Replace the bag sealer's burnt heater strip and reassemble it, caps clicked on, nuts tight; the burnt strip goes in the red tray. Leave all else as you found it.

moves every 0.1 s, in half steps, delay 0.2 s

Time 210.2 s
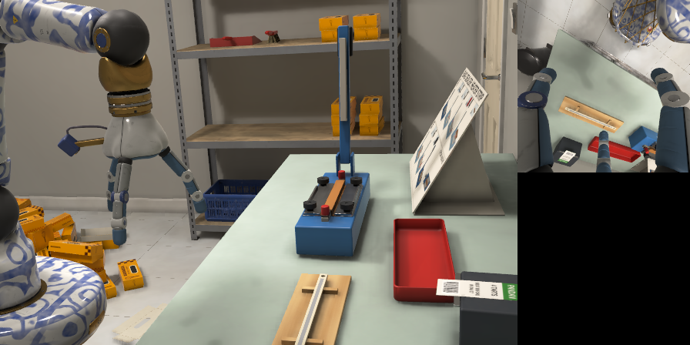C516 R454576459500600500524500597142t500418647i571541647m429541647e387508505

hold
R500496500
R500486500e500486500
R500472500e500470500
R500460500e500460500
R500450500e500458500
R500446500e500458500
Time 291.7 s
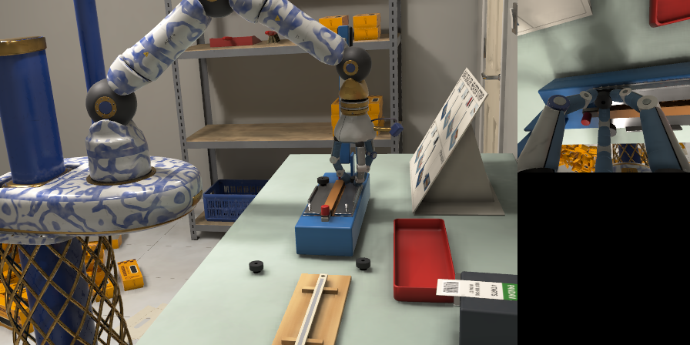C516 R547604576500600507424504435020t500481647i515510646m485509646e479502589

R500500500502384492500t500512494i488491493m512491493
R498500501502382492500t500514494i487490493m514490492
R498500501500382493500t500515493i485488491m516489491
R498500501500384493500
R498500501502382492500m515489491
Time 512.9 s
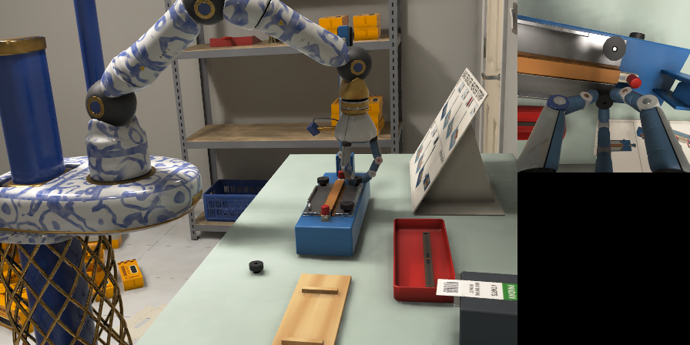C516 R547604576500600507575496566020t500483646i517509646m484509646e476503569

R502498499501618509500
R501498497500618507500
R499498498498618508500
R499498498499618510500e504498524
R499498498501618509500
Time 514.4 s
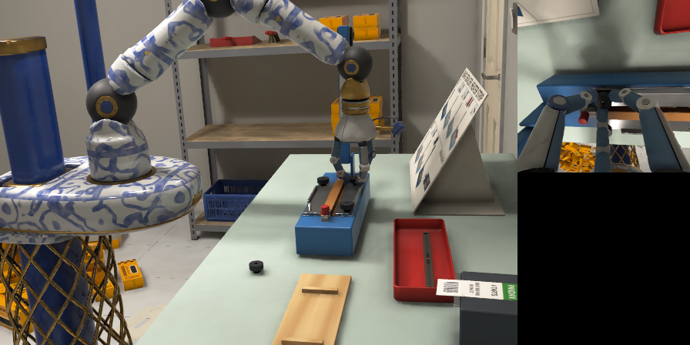C516 R548604575500600507413503451020t500482646i514509646m482508646e480503594

R497496499500486500500i501500500m499500500
R498492501499428496500t500498500i501501500m499500500
R498492501502394492500t500499499i502501499m499501499
R498492501501382490500t500498499i502502499m498502499
R498494501501382490500i503502500
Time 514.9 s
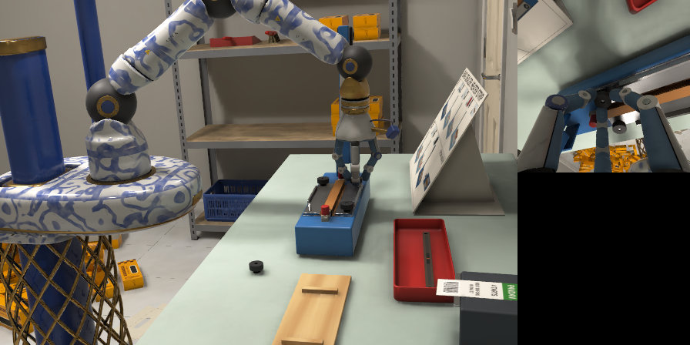C516 R547603576499600507415503448025t500479647i516510646m480508647e479502592

R500498500502382492500i502501500
R500500500502380492500t500499500
R500500500502382492500i501500501m500502501
R500498500499382491500i501500501
R500498500501384490500
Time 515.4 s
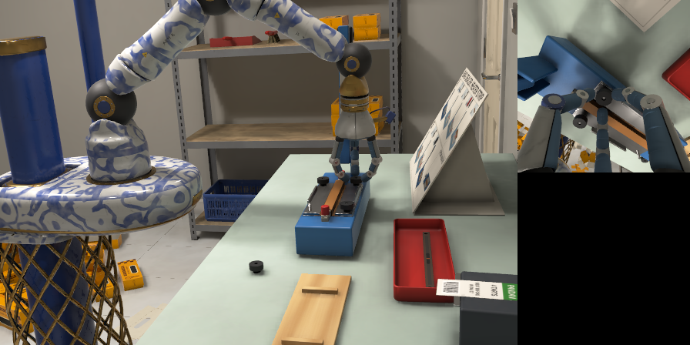C516 R547603576500600507511507401030t500477646i519511646m479510646e478500584

R500500500502384492500i501500500m501501500
R500500500500382493500e497504462
R500500500500382493500
R499500498502382492500
R498500501502382492500
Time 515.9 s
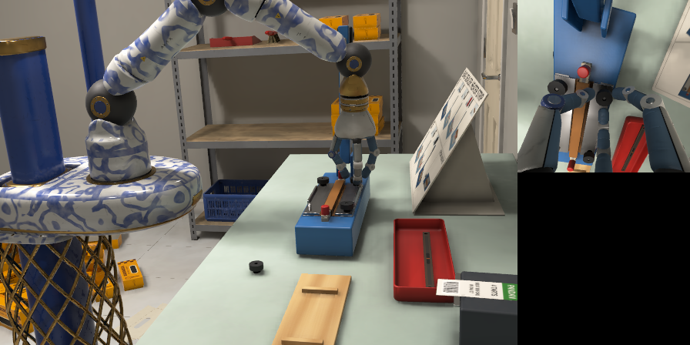C516 R547602576500600507594503467031t500477646i520511646m479512647e476501575

R498500501502382492500
R500500500502382492500
R500500500501382490500
R500502500501382490500
R500504500500382493500
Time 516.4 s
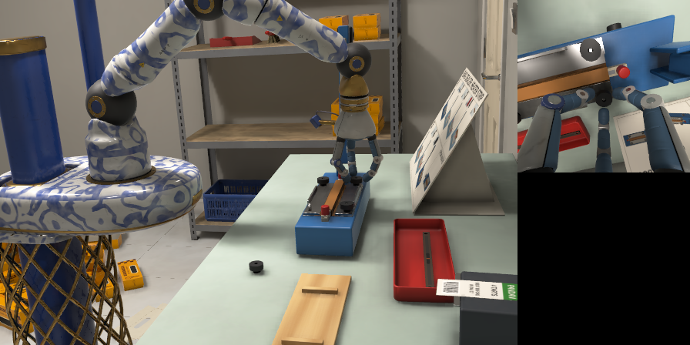C516 R547603576499600507571495570031t500477646i520512646m479512647e475503566

R500506500500382493500t500504500i496498500m505497500
R500508500501382490500
R500504500500410493500t500504500i496498500
R498502501501458497500t500504500i496498500
Rt500499500i496498500m501500499
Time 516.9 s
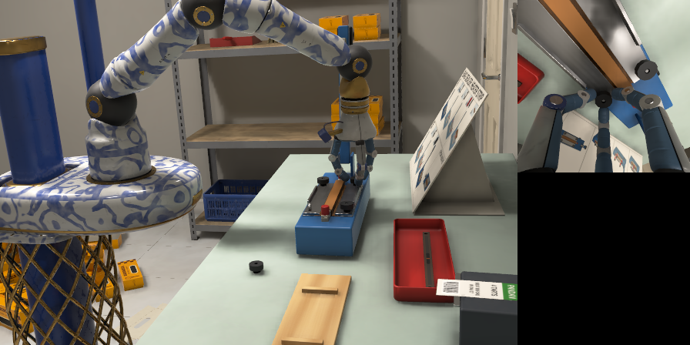C516 R547604576500600507470493595025t500480646i518510646m482510647e475507559

R498500501500500500500t500501500i499500500m502500499
R500500500500500500500t500506498i494497497m509496496
Rt500511495i489494493m515493493
hold
R498500501501526502500t500509496m513493494
R498500501499574506500i490494495
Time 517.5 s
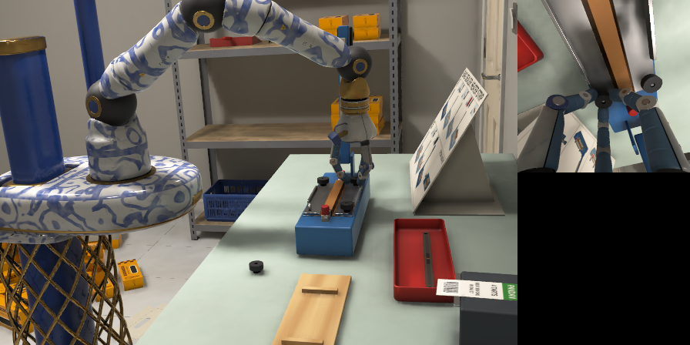C516 R547604576499600507460493591021t500481646i515509646m483509647e475508558

R498500501498606508500t500509496i489494494m513492493
R500500500500616507500t500510496i487494494m514490493
R500498500501618509500t500512495i485494493m515489492
R500498500499618510500i483494492m516488491e505492526
R500500500499618510500m515488491
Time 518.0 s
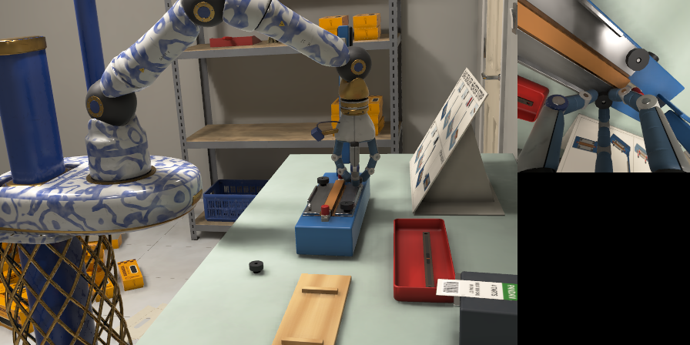C516 R547604576500600507539493592020t500482646i516507646m484510646e476504566

R500500500498618508500
R499500498499618510500
R499498498501616509500
R499498498500618507500
R499500498498618508500t500512494i482495491m514488492
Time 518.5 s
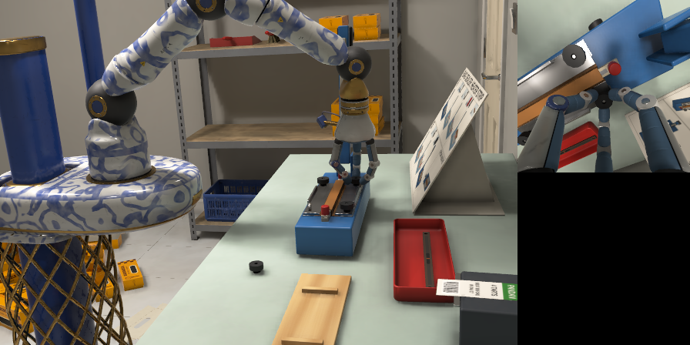C516 R547604576499600507600500506020t500482646i516507646m485510646e477502574

R497500499499618510500
R497498499499616510500
R499498498499616510500i481495491m513487492
R497500499500618507500
R497498499500618507500
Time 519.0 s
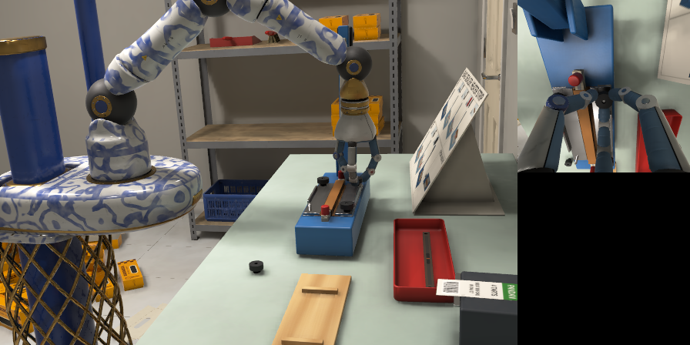C516 R547604576499600507549506413020t500481646i516507646m485509646e478501583

R497498499499618510500
R497500499499618510500
R496498501499618510500t500514493i483495491m514490492
R496498501501616509500
R497498502501616509500
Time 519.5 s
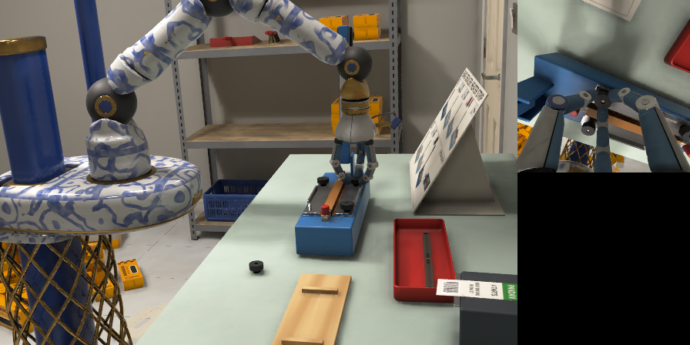C516 R548604576500600507442506418020t500481647i514508646m483507646e480502591

R497498502500592507500t500507497i492497497m508495496
R497498502498546504500t500499500i500500501m501500500
R497496502500488500500i501500500m499500500
R498492501501428494500t500499500i501501500m499500500
R498492501500392493500t500498499i501501499m498501499
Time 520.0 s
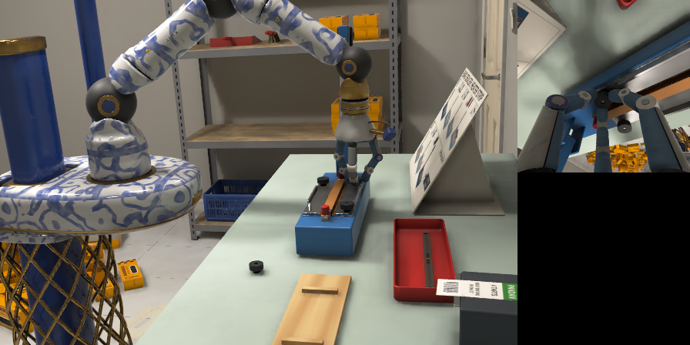C516 R547604576500600507402501478023t500479647i516508646m482508647e480503596

R500492500500382493500i502501499m498502499
R500496500502380492500t500498500e492494462
R500500500502382492500
R500498500501382490500i501500500
R500498500501382490500i501501500m499501500
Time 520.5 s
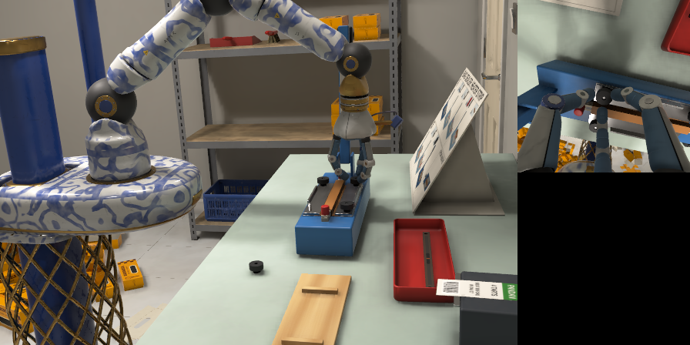C516 R547603576499600507457506410028t500477646i518511646m480509646e479501589

R500500500502382492500
R500500500502384492500i501501501m500502501
R500500500502382492500i501501501
R500500500500382493500i501500501
R500500500500382493500i501500500
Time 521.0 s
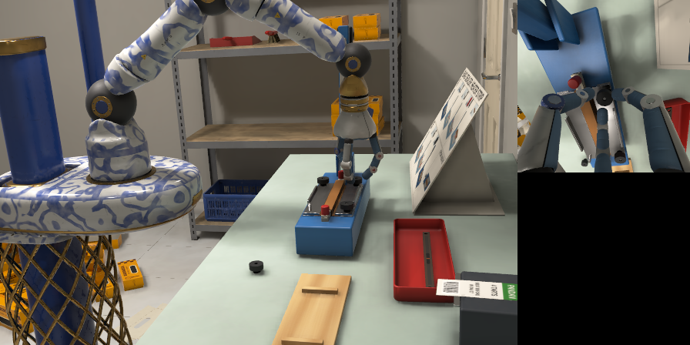C516 R547603576500600507570505429031t500476647i519512646m479511646e477500579

R500500500502382492500
R500500500502382492500
R500500500501384490500
R500500500501384490500
R497498499502382492500e497512462
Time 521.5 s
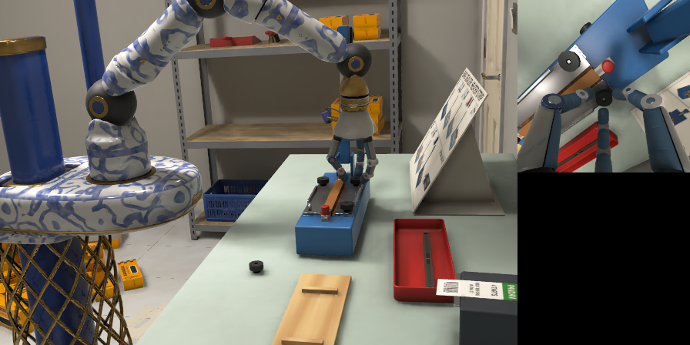C516 R547603576499600507598499522031t500476647i520512646m479511647e476502572

R500500500500382493500
R500500500499382491500
R500500500502382492500
R500504500502384492500
R500508500501384490500t500505500i496498500m505498500
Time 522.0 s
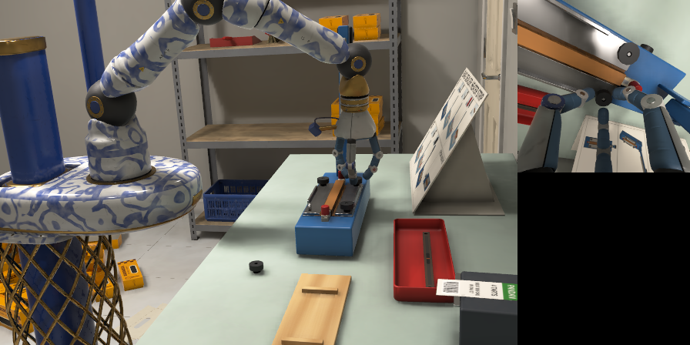C516 R547603576499600507511493599032t500476647i521512646m479511647e475505562

R498508501501382490500
R500506500500408493500t500505500i496498500m505497500
R500502500501456497500t500500499i496498500m505497500
Ri496498500m501500499
Rt500502500i499499500m503499499
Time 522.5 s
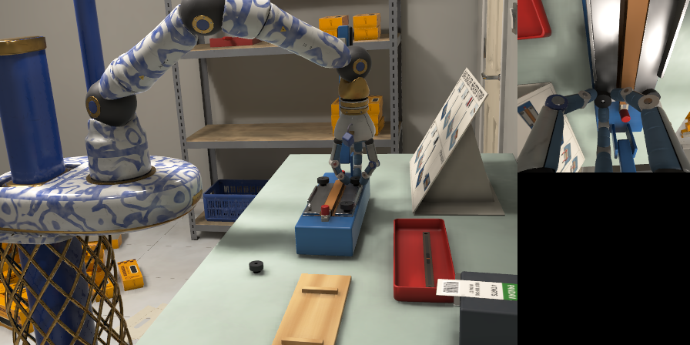C516 R547604576500600507427495568024t500480647i517510646m483510647e475509556

Rt500508498i494497497m508496496
R500500500499528503500t500511496i490494494m513493494
R500500500499574506500t500511495i489494493m514493493
R500500500500606507500i489495494m513492493e500486522
R498500501500616507500t500511495i487494493m514490492
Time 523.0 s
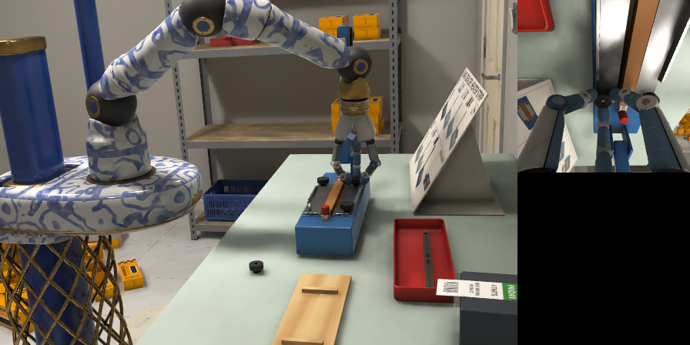C516 R547604576499600507436494576021t500481646i516508646m484509647e475508557

R497498499499618510500t500512495i485494493m514489492
R498500501499618510500t500513494i483493491m516488490
R499500498499618510500
R499498498499616510500
R500498500499618510500
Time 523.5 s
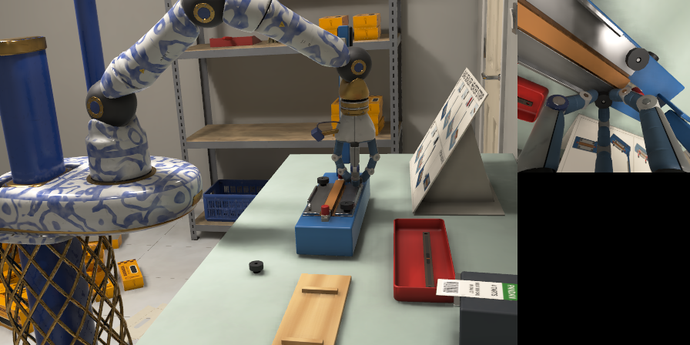C516 R547605576500600507539493592020t500482646i516509646m484509647e476504566

R499498498498618508500
R497498499498618508500
R497498499501618509500
R499498498501618509500
R497498499499618510500
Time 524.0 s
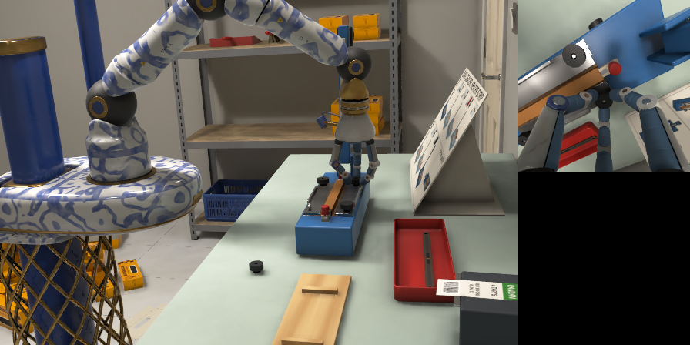C516 R547604576500600507599499516020t500482646i516509646m485510646e477502573

R497498499499616510500i482493491m514487492
R497498499500618507500
R497498499500618507500
R497498499499616510500e505500523
R497498499501602509500
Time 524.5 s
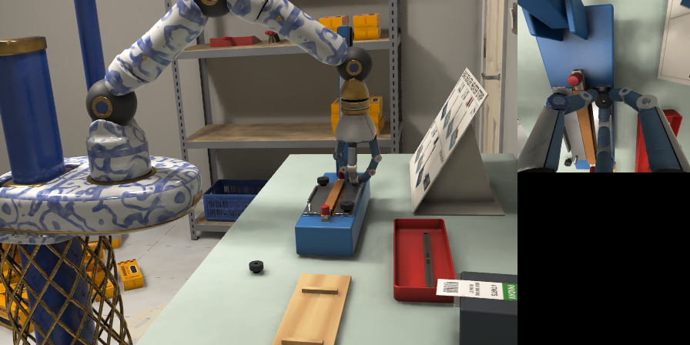C516 R547604576500600507548506413020t500482646i516508646m485509646e478501583

R497498499501578504500
R497498499501560504500i482495491
R498498501501552504500
R498498501501550504500
R496498501501552504500t500512495i485496493m512489493
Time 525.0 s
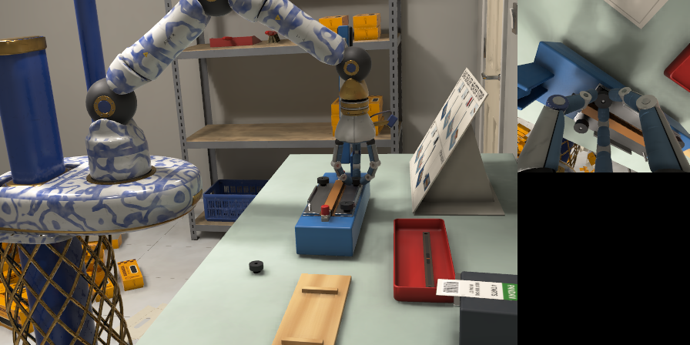C516 R548604576500600507471507405020t500481647i516508646m484508646e479501588

R497498502501552504500t500513494i484495492m514488492
R497498502501552504500t500514493i483495491m514488491
R498498501501552504500
R498498501501552504500i482496491
R498498501501552504500
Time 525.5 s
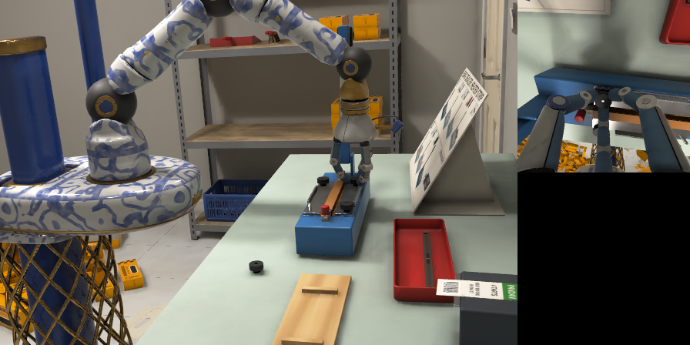C516 R547604576500600507429505430020t500481647i516507646m485509647e480502592

R498498501499554503500
R498498501499546503500i481497491m512485491
R498498501499530503500
R500500500500496500500i480499492m511483492
hold
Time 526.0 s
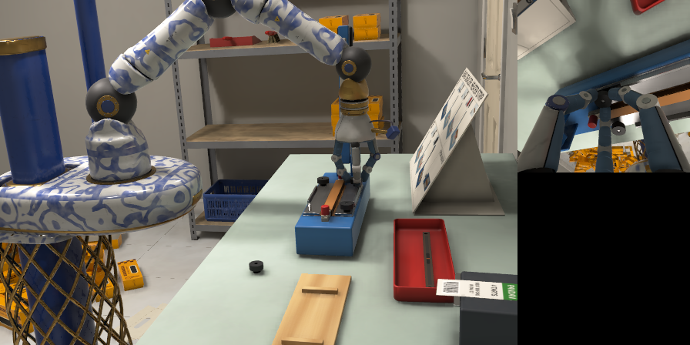C516 R547604576500600507405502468020t500482646i517507646m486511646e480503595

hold
Ri480498491m511482491
R498498501500502500500
Rt501511495i483497493m510485492
R500498500500498500500t500505498i495497498m504494498
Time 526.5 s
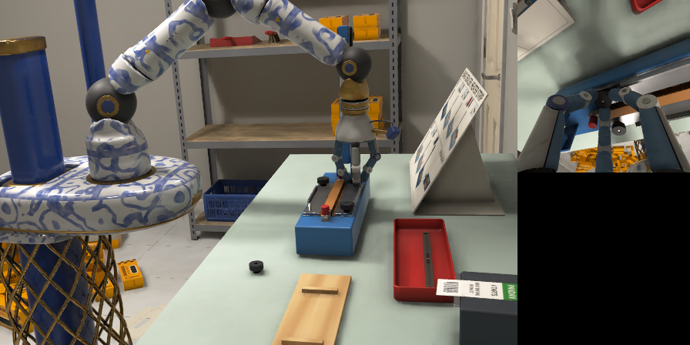C516 R547604576500600507407503464020t500481646i515509646m486510647e480502595

R500498500500496500500t500501500i503498500m500501500
R500496500500496500500t500499500i503498500m499501500
R500496500i503499500m498501500
R500496500t500498499i503499500m497501500
Rt500496499i505501500m495502500
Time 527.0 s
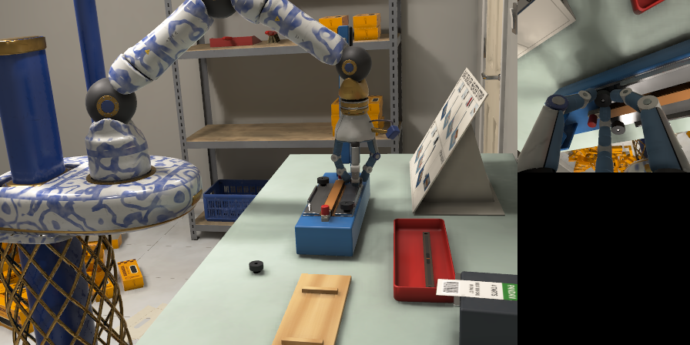C516 R547604576500600507408502461024t500479647i517510646m485511647e480502594

Rt500496500i505502500m495502500
Ri503502500
R499498498i501502500m497500499
R496482493500496500500
R489460486499490498500
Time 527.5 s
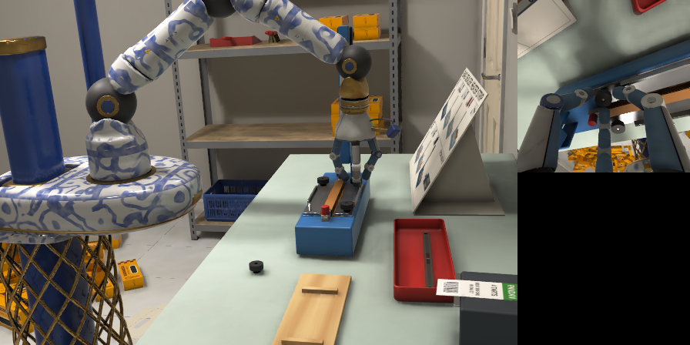C516 R547604576500600507408502461033t500475647i522511646m480513647e480502594

R467464464499470498500m499500500
R445486438500448500500
R433498422498436501500
R429500420497434499500
R429498420497434499500
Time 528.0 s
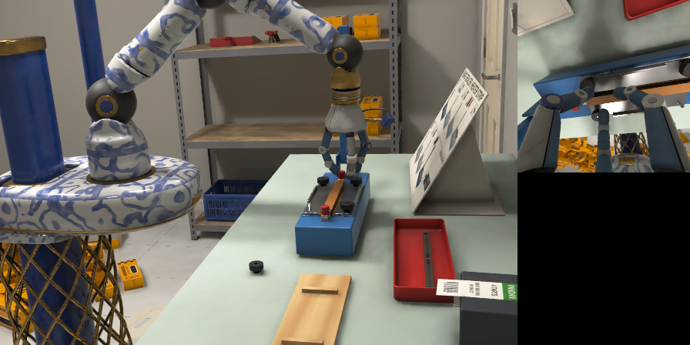C516 R538598566499600506423503437034t500475647i522512646m478513646e473495588

R429498420497434499500
R430500419497434499500
R429500420497432499500
R430500422497434499500
R429500420499434498500
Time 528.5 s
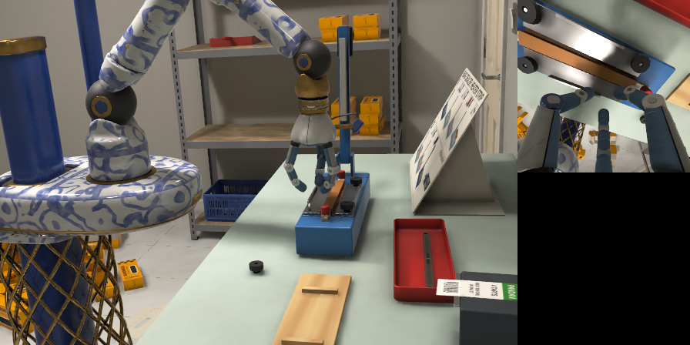C516 R519598544498600503475502403034t500475647i522512646m478513646e462488576

R430498419499434498500
R430500422499434498500
R430506422499428498500
R434516424499420498500
R451544443500410500500
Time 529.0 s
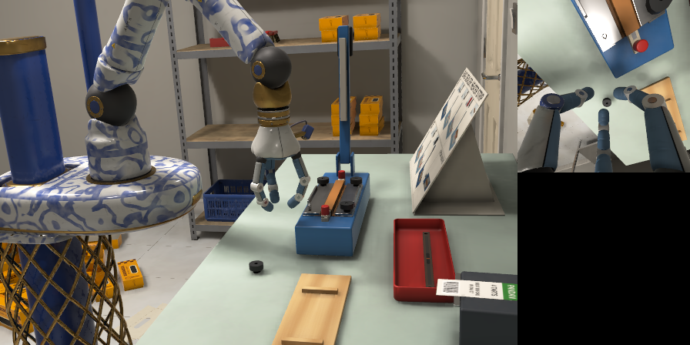C516 R499598522499600500537501407034t500475647i522512646m478513646e452485564

R473574470500402500500
R490578488500414500500
R495564496500434500500
R500536500499462498500
R501512502
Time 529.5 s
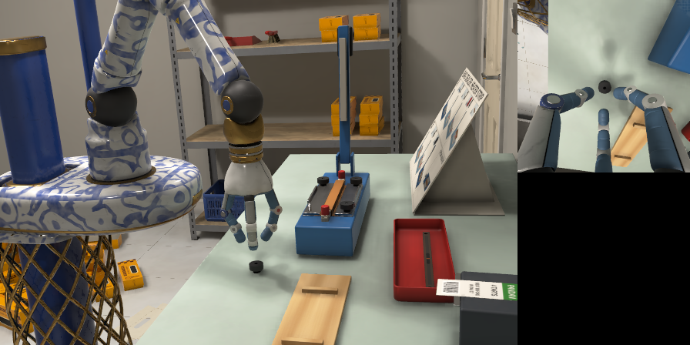C516 R490613511499600501593501463034t500475647i522512646m478513646e451492550

hold
R500498500500500500500
hold
R500500500
R502510499
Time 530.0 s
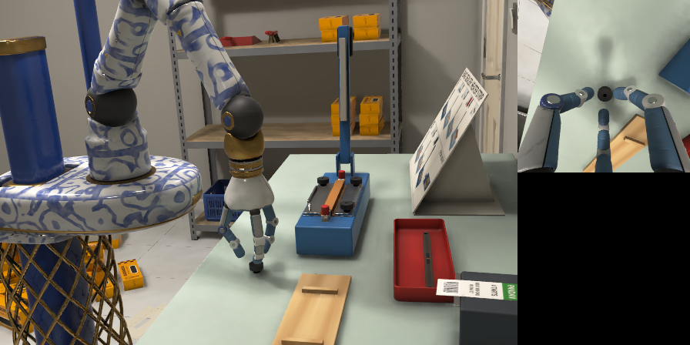C516 R490616511500600500596500474034t500475647i522512646m478513646e451493549

R504524495500502500500
R504528495
R502526499
R498516501
R500506500
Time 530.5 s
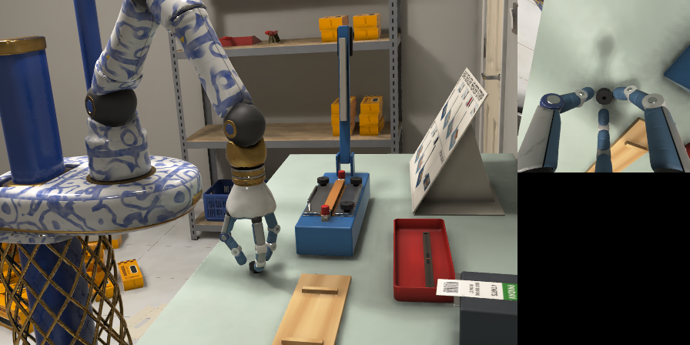C516 R491621511500600500596500473034t500475647i522512646m478513646e454496547

hold
Rt500502500m501500501
Rt500505500i497498501m504498501
Rt500505500m504498500
Rt500505500i496498500m505497500
Rt500505500i495497500m505497500
